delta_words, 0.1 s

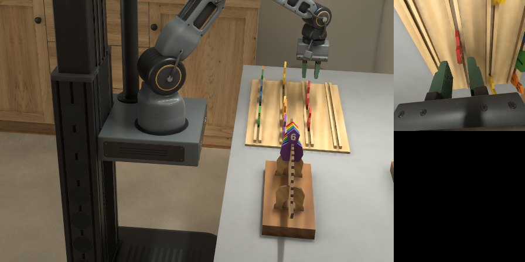R 375 760 1893, 0 100 0, -99 0 13, 27. Base. Camera 888, 1 46 89, 100 -2 0

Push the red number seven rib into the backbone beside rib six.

R down 2 near 1 tipaway 0 B500500500
